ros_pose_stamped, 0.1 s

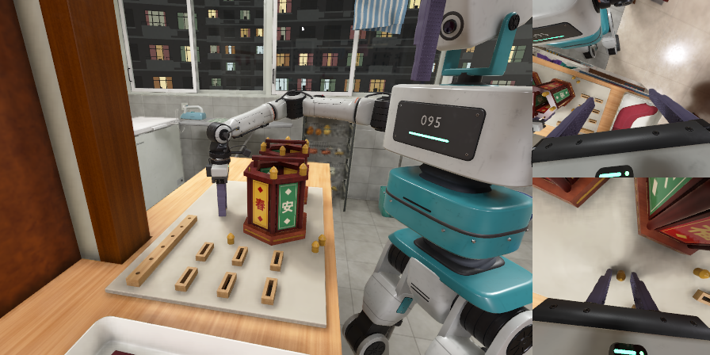R 537 -388 29, 0 0 -100, 22 98 0, 44. L 330 201 455, 0 0 -100, 0 100 0, 128. Base. Camera 645 440 442, -28 -90 -34, -95 30 1
right_pose: {position: {x: 0.5368, y: -0.3877, z: 0.0290}, orientation: {x: -0.109, y: -0.994, z: -0.001, w: 0.000}}
right_gripper: {position: 0.0435}
left_pose: {position: {x: 0.3301, y: 0.2005, z: 0.4546}, orientation: {x: -0.001, y: 1.000, z: -0.001, w: 0.000}}
left_gripper: {position: 0.1280}
base: {forward: 0.0000, left: 0.0000, turn_left: 0.000}

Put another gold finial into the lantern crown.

right_pose: {position: {x: 0.5368, y: -0.3878, z: 0.0296}, orientation: {x: -0.109, y: -0.994, z: -0.001, w: -0.001}}
right_gripper: {position: 0.0035}
base: {forward: 0.0001, left: 0.0000, turn_left: 0.000}
